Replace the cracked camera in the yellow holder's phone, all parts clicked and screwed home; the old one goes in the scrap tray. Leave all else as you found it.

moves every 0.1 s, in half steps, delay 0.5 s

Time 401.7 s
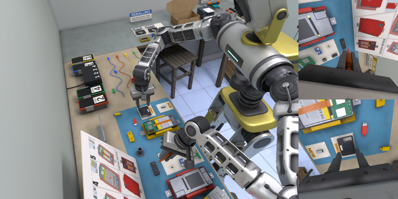C545 R484695429500600500407500464043e512631495 L506675344455589503412455511014e579632289

R500512500
R500524500
R502532501
R502532501
R500524500
R500514500
R501508498
hold
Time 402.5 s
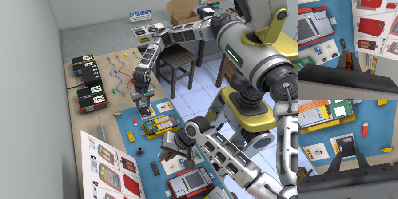C545 R484698429500600500407500464043e512632495 L506675344455589503412455511014e579632289

R500500500
R500500500500500500460
R500500500500500500460
R500500500500500500471
hold
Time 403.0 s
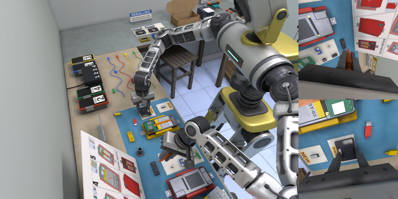C545 R484703429500600500407500464043e513635494 L506675344455589503412455511014e579632289

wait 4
R500486500
R500472500
R500456500
R502446496
R505450478
R512464455
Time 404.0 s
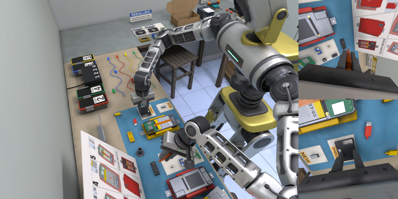C545 R484703429500600500407500464028e513635494 L506675344455589503412455511014e579632289

R521480425
R527494406
R528502402
R526506412
R518518439
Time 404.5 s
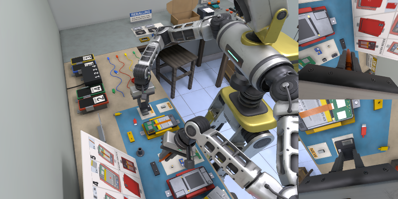C545 R484691427500600500407500464028e511630494 L506675344455589503412455511014e579632289

R509532469
R504530488
R501520498
hold
hold
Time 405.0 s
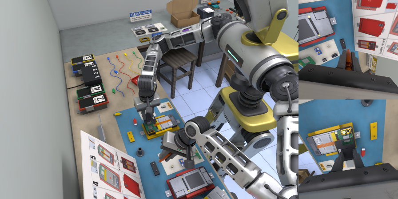C545 R491689404500600500407500464028e506632474 L506675344455589503412455511014e579632289

R500500500
hold
hold
hold
hold
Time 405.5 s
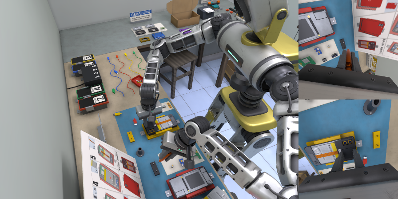C545 R492695400500600500407500464028e507635470 L506675344455589503412455511014e579632289

R500502500
R500506500
R500508500
R500506500
R500508500
R500510500
R500514500
R499518502
hold
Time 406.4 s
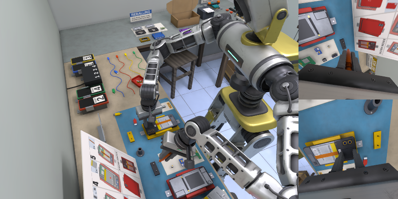C545 R492697400500600500407500464028e507636470 L506675344455589503412455511014e579632289

hold
hold
R500512500
R500508500
R500502500
R500498500
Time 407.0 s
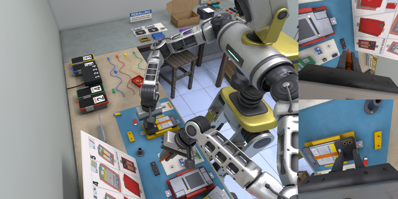C545 R492697400500600500407500464028e507636470 L506675344454589503412454511014e579632289

hold
hold
R500498500500500500511
hold
hold
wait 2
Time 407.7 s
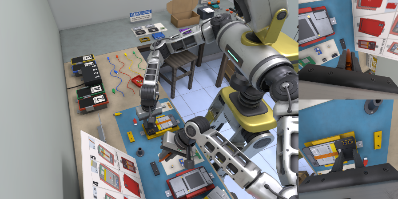C545 R492697400500600500407500464028e507636470 L506675344455589503412455511014e579632289

hold
R500496500
R500488500500502500500
R498478499500510500474
R496472498500522500500
R489476492500530500500
R477488484500534500500
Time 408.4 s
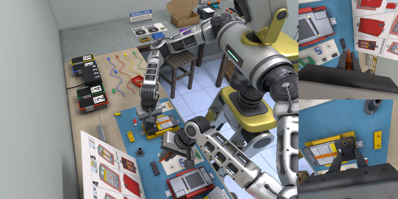C545 R492697400500600500407500464039e507636470 L506675344455589503412455511014e579632289

R469496477500536500500
R467500476500534500500
R466502475500534500500
R466502475500534500500
R466500475500534500500
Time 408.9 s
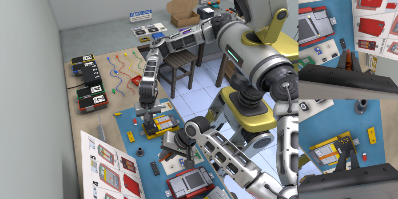C545 R490691398500600500402500481013e506634470 L506675344455589503412455511014e579632289

R466500478500534500500
R466500478499536502500
R466500475499536502500
R469506477500534500500
R475514483500534500500
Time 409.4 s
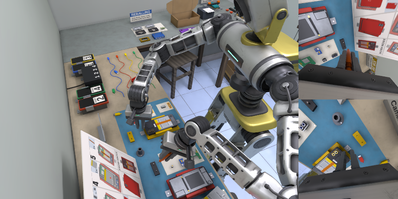C545 R481691392500600500401500515013e506634460 L506675344455589503412455511014e579632289

R485520490499530502500
R493522496499524502500
R498518499500516500500
hold
hold
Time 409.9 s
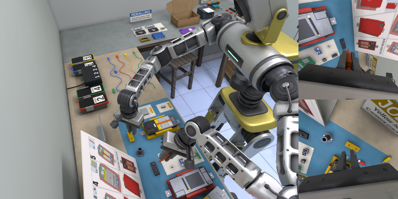C545 R472692386501600500412501547013e507632449 L506675344455589503412455511014e579632289

hold
hold
hold
hold
hold
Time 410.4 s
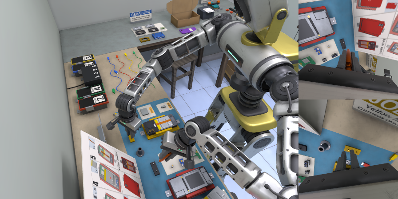C545 R470696385500600500420500560013e508633446 L506675344455589503412455511014e579632289

R500510500
R500520500
R500522500
R500520500
R500514500
R500510500
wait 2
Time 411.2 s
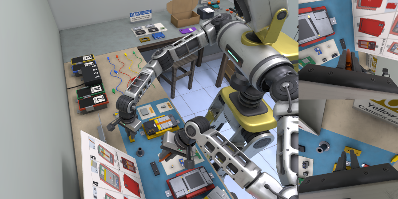C545 R470699385500600500420500560013e509634445 L506675344455589503412455511014e579632289

hold
R500500500500500500497
R500500500500500500496
hold
R500500500500500500497
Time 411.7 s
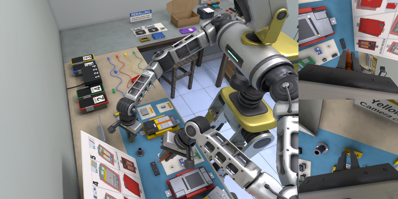C545 R471702385500600500420500560013e510635444 L506675344455589503412455511014e579632289

hold
hold
hold
hold
R500496500
R500492500
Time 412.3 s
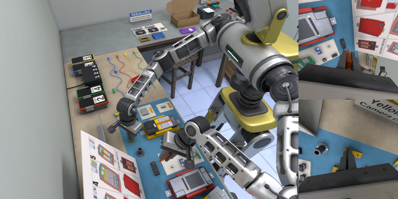C545 R470702385500600500420500560003e510635444 L506675344455589503412455511014e579632289

R500482500
R502472501
R505462503
R515456506
R542468511e494508537
R569484518e500524552
R586496525
R592500527
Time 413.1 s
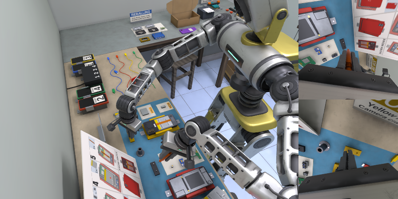C545 R471697385500600500420500560003e509634446 L506675344455589503412455511014e579632289

R588502526
R578504523
R553516514
R528528508
R510526503
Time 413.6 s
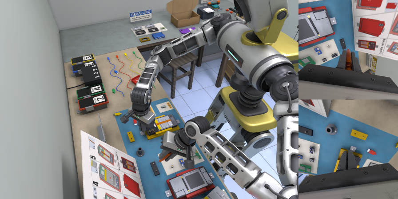C545 R487691389500600500420500560003e508637457 L506675344455589503412455511014e579632289

R502516501
R498508499
hold
hold
hold
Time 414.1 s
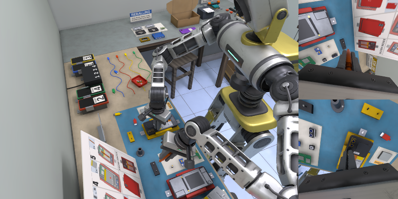C545 R502695394500600500420500560003e510642465 L506675344455589503412455511014e579632289

hold
hold
hold
hold
R502500501
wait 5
R500502500500500500497
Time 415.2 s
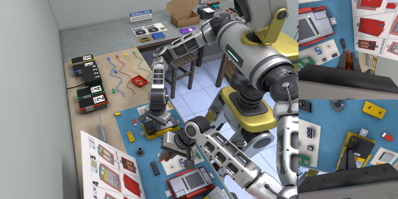C545 R502696394500600500420500560003e510643465 L506675344455589503412455511014e579632289

hold
R500504500
R500504500500500500508
hold
hold
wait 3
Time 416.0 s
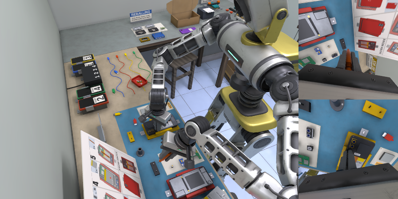C545 R502697394500600500420500560002e510643465 L506675344455589503412455511014e579632289

hold
hold
R502500501
hold
hold
R502500501500536500500
R502500501500574500500
R502500501500586500500
R502500501501582498500
R502500501501552498500
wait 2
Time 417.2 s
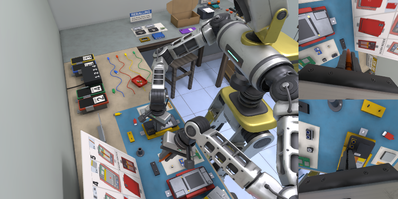C545 R502697394500600500427500568003e511644466 L506675344455589503412455511014e579632289

hold
R503500499500500500511
hold
hold
hold
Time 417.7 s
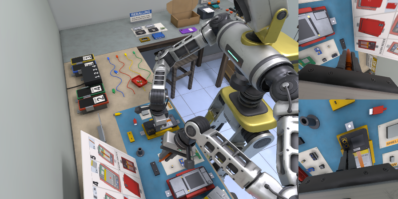C545 R502697394500600500474500597003e513647465 L506675344455589503412455511014e579632289

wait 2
R499496502
R499488502
R494478499500494500500
R485472499500482500500
R467476499500474500500
R443488497500470500500
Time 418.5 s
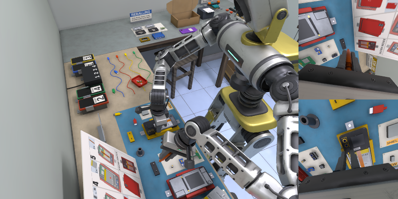C545 R502697394500600500474500597014e513648465 L506675344455589503412455511014e579632289

R429498497500468500500
R425500497500466500500
R425500497500466500500
R425500497500466500500
R429504497499466502500
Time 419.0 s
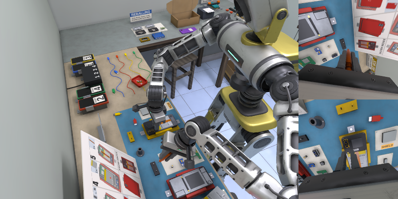C545 R498692394500600500463500593014e511644465 L506675344455589503412455511014e579632289

R437510496499466502500
R454516498499472502500
R478520500499480502500
R496518500502488501500
R500510500
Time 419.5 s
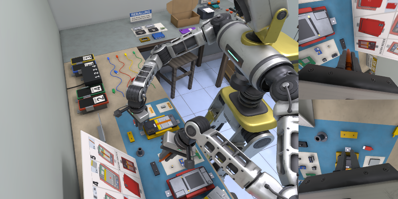C545 R478692393501600500436500577014e507636459 L506675344455589503412455511014e579632289

hold
hold
hold
hold
hold
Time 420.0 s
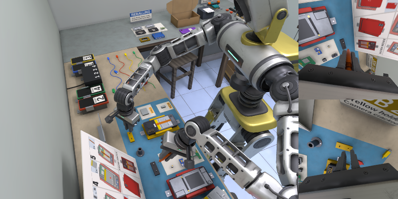C545 R468696393500600500420500560014e507634453 L506675344455589503412455511014e579632289

hold
R500510500
R500520500
R501522498
R498520499
R500514500
R500510500
hold
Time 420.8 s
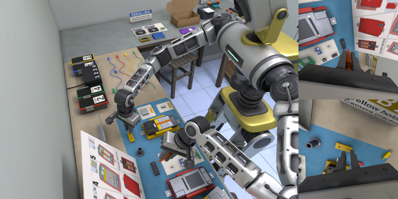C545 R468698393500600501420500560014e507634452 L506675344455589503412455511014e579632289

hold
hold
R500500500498500499497
R500500500498500499496
hold
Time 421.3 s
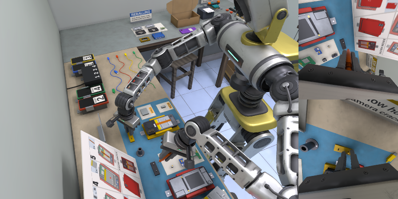C545 R468702392500600501420500560014e508636451 L506675344455589503412455511014e579632289

R500500500500500500497
hold
R500500500500500500497
hold
hold
hold
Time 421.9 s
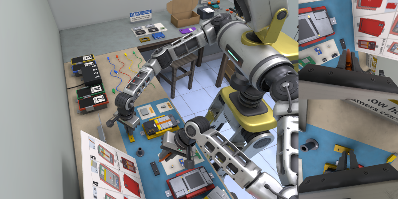C545 R468702392500600500420500560010e508636451 L506675344455589503412455511014e579632289

hold
R500500500500500500509
hold
hold
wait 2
R501496498
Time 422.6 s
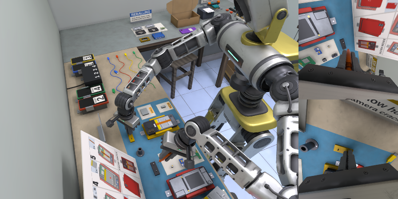C545 R468702392500600500420500560003e508636451 L506675344455589503412455511014e579632289

R501492498
R500482500
R502472501
R504462505
R514454507e494494524
R539466520
R566486534
R580498542
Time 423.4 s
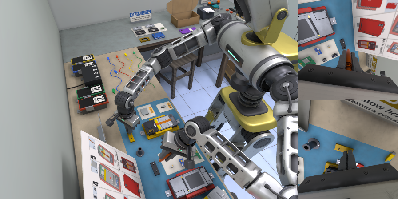C545 R468699392500600500420500560003e508635452 L506675344455589503412455511014e579632289

R586502543
R584502542
R574504539
R550516526
R526528511
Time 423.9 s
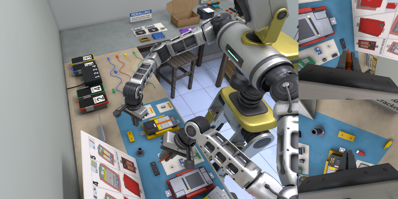C545 R478691398499600500420500560003e507636462 L506675344455589503412455511014e579632289

R510526503
R504518502
hold
hold
R498500499
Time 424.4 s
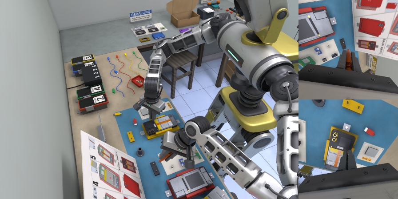C545 R496693407500600500420500560003e510640477 L506675344455589503412455511014e579632289

hold
hold
hold
hold
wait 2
R498500499
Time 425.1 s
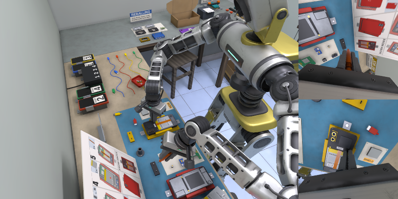C545 R497696407500600500420500560003e511642478 L506675344455589503412455511014e579632289

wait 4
R500502500500500500508
R500504500
R502504501
R502504501
hold
hold
hold
R500500500500538500500
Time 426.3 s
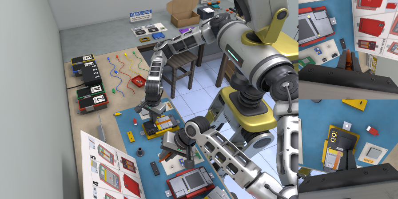C545 R497697407500600500420500560003e511642478 L506675344455589503412455511014e579632289

R500500500500574500500
R500500500500586500500
R500500500500580500500
R500500500500550500500
hold
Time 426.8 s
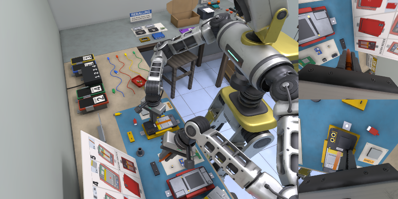C545 R497697407500600500420500560003e512642478 L506675344455589503412455511014e579632289

hold
hold
R500500500500500500511
hold
hold
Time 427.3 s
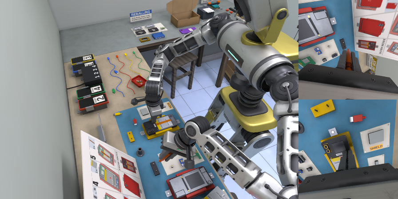C545 R497697407500600500473500596003e514647477 L506675344455589503412455511014e579632289

hold
hold
hold
R500496500
R500488500
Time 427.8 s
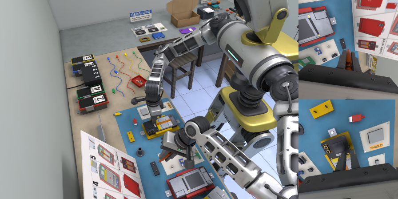C545 R497697407500600500474500597014e514647477 L506675344455589503412455511014e579632289

R499474502498494504500
R495458504494486511500
R488454519490480515500 L499500506501500498500
R479468545489476517500 L498500517500502496500
R471482564488474519500 L497502537497504492500
R469486572488474519500 L496504559497504485500
R469488572488474519500 L494504576497506480500
R469488572486474518500 L492504588498508478500
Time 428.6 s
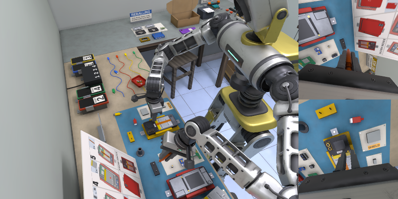C545 R497692407496600498469501595014e513645479 L506675344455589503412455511014e579632289

R468488574486474518500 L493504596496508478500
R468486574488474519500 L492502597496510478500e411510580
R470486570488474519500 L493502596496510478500e421502583
R472488567488474519500 L493502596499508477500
R477490558490480515500 L493512587498508478500
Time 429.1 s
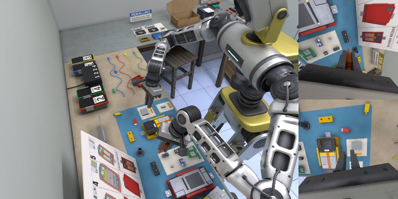C545 R489686424481597484447504585014e519638502 L505675356465593503408465515014e565637297

R483494541493486510500 L494530567497508480500
R490496520496492507500 L496536543498506483500
R496498507 L499532524499504488500
L500520509
R500500500 L499508502
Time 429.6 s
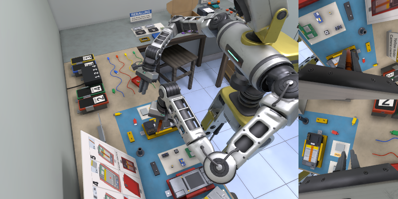C545 R481682443471590466427502568014e534627523 L503676383486599502404486523014e542640320

hold
hold
hold
hold
L500500500501500498500
